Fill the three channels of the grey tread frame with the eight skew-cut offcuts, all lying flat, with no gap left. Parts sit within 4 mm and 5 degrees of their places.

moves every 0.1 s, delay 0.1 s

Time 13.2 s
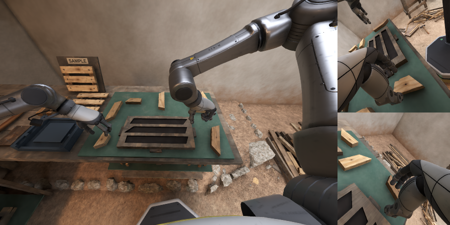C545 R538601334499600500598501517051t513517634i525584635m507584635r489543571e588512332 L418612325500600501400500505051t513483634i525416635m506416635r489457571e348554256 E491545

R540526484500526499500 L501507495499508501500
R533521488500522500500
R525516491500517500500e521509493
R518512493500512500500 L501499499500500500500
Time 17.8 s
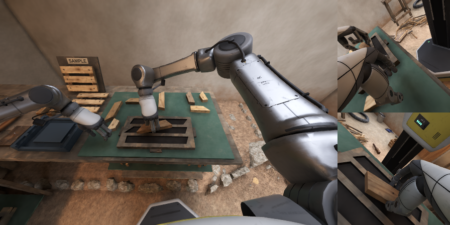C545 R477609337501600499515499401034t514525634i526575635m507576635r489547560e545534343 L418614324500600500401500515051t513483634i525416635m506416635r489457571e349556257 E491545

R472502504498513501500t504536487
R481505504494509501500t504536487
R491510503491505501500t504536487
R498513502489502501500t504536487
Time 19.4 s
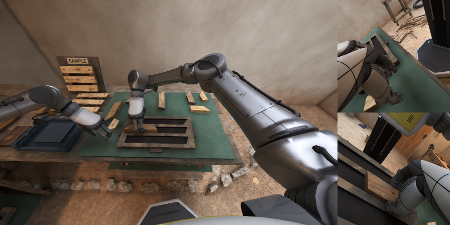C545 R464616339499599487498487401034t514526634i526575636m507576635r489547560e537545343 L418614324500600500401500515051t513483634i525416635m506416635r489457571e349556257 E491545

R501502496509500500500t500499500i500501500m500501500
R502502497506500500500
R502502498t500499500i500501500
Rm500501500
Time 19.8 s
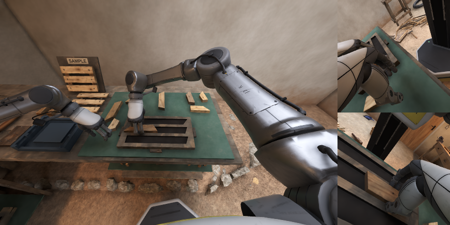C545 R464618339500600497497497400038t514523634i526577636m507578636r489547560e538542343 L418614324500600500401500515051t513483634i525416635m506416635r489457571e349556257 E491545

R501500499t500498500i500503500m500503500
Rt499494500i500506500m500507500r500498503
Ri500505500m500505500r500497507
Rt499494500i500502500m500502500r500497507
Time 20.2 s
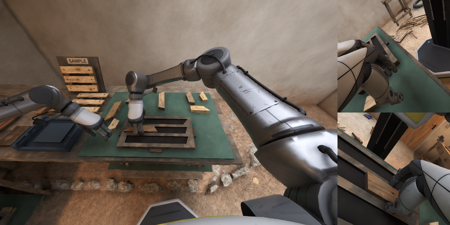C545 R464618339500600497497497400045t514521634i526581636m507582636r489546561e538542343 L418614324500600500401500515051t513483634i525416635m506416635r489457571e349556257 E491545

Rr500498507 L501498501
R501497499r500499505 L503493507
R501494499t500498500 L505489515
R502485499t500501500 L508491525
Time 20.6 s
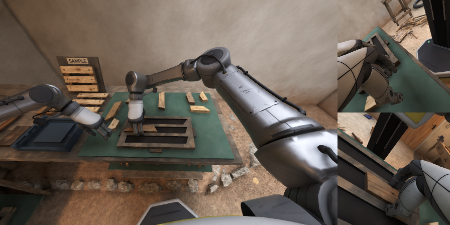C545 R464617339500600497497497400050t513517634i526582636m507583636r489543570e538542343 L419613326500600500401500515051t513483634i525416635m506416635r489457571e350556260 E491545

R502480500t500501500i500502500m500502500 L510496532
R506485504502503500500 L511499535
R512494509503506499500 L510501534
R519498516502510499500 L509505528
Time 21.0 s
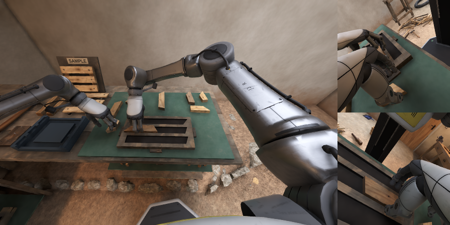C545 R466612340500600499494499400051t513517634i526584636m507584636r489543571e542537343 L422612339500600499401500515051t513483634i525416635m506416635r489457571e356561273 E491545

R525499521500513500500 L507509520
R531500528500517500500 L504506510
R536500532500520500500
R539499535500521500500 L501499499
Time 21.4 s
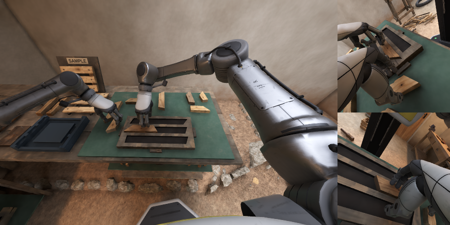C545 R476612350501600500474500404051t513517634i526584636m507585636r489543571e556537344 L424614347500600499401500515051t513483634i525416635m506416635r489457571e359563277 E491545

R539498535500521500500
R538499535500522500500
R538499535501522500500
R539500535501521500500e528500495
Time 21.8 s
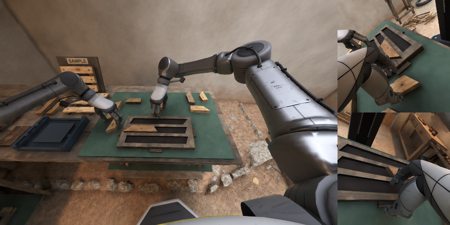C545 R492612366500600499445500417051t513517634i526584636m507585636r489543571e572538343 L424615347500600500401500515051t513483634i525416635m506416635r489457571e359563277 E491545

R539499535501521500500
R538499535500521500500
R538499535500521500500
R538500535501521500500
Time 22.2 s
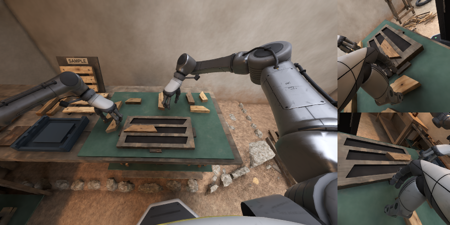C545 R508611381500600499422499438051t513517634i526584636m507585636r489543571e583538340 L424614347500600500401500515051t513483634i525416635m506416635r489457571e359563278 E491545

R538499535501521500500
R538499534500521500500
R537499534501521500500
R532499530501519499500
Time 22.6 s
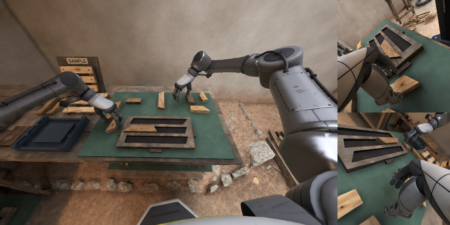C545 R523612396500600499406499465051t513517634i526584636m507585636r489543571e589541338 L424614347500600500401500515051t513483634i525416635m506416635r489457571e359563277 E491545

R527501524501516499500
R520505517501511500500
R514508512501508500500
R507507506
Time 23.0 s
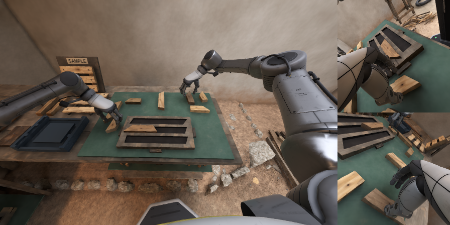C545 R534613406500600499401500485051t513517634i526584636m507585636r489543571e591544338 L424614347500600500401500515051t513483634i525416635m506416635r489457571e359563277 E491545

R502502501
hold
hold
hold
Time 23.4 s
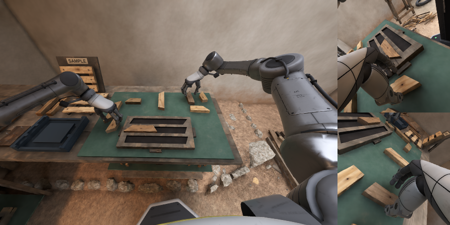C545 R535614408500600500401500487051t513517634i526584636m507585636r489543571e591545338 L424614347500600500401500515051t513483634i525416635m506416635r489457571e359563277 E491545

hold
hold
L499499499
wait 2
R500499498
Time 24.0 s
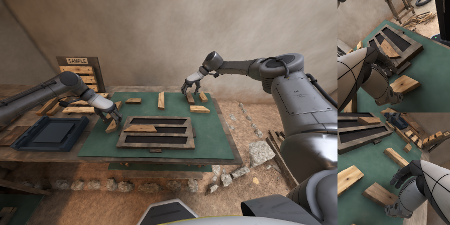C545 R535614408500600500401500487051t513517634i526584636m507585636r489543571e591544338 L424614347500600500401500515051t513483634i525416635m506416635r489457571e359563277 E491545

L501500499t500497500i500501500m500502500
L500507499500500499500t501494500i500505500m500505500
L500514498500500498500e502507501
L500516498t501495500i500505500m500505500
L500512499t501496500i500505500m500505500
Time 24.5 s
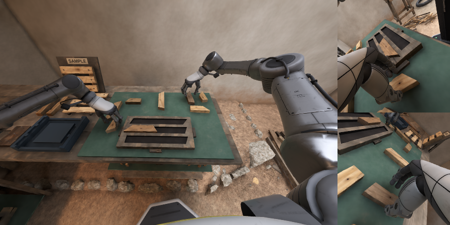C545 R535615408500600500401500487051t513517634i526584636m507585636r489543571e591545338 L424619347502600500401502515040t514477634i525421635m506421635r489457571e359565277 E491545

L500507499t501496500i500505500m500505500
L501502499t500501500i500505500m501500500
Lt501487497i500505499m500505498r500500499
L500500499t503473492i499511497m500511496r500500497
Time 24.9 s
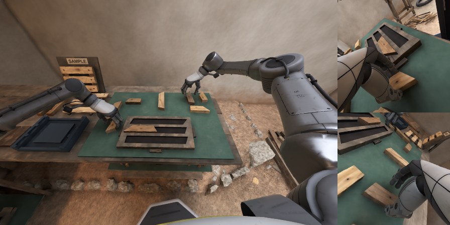C545 R535615408500600500401500487051t513517634i526584636m507585636r489543571e591545338 L424621347502600500401502515037t514477634i526424636m507423635r489457571e359566277 E491545

Lt504462486i498516495m499517493
Lt504464487m499517494r500500497
Lt504464488i498518495m499518494r500500497
L500498499t503465488r500500497
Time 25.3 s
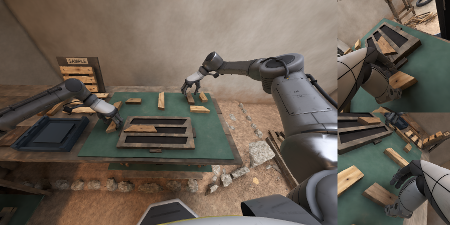C545 R535615408500600500401500487051t513517634i526584636m507585636r489543571e591545338 L424622347502600500401502515034t515474634i526424635m507424635r489456567e359566277 E491545

L500494499t503465487r500500497
L501489499t503464487r500499497
L501484499t503464487r500499497
L501480498500501500500t503465487r500499497
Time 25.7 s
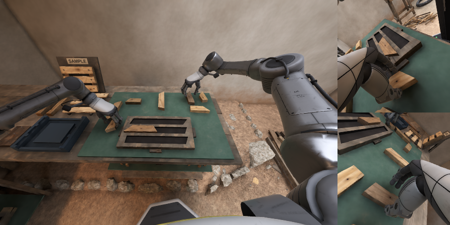C545 R535615408500600500401500487051t513517634i526584636m507585636r489543571e591545337 L424618347502600500401502515034t515474634i526424635m507424635r489456563e359565277 E491545

L507476497500503501500t503465487
L515475495500507502500t503465487r500499498
L525484493500511501500t503465487
L533494490500515500500t503465487r500498499
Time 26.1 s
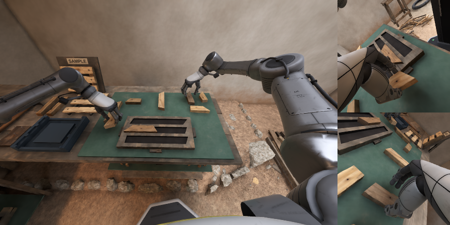C545 R535615408500600500401500487051t513517634i526584636m507585636r489543571e591545338 L429609345500600500403500525034t515474634i526424635m507424635r489455561e360562281 E491545

R500499499 L542499488500519500500t503465487e521504528
L549499486500523500500t503465487
L552499484500524500500t503465487
L553499484500524500500t503465487
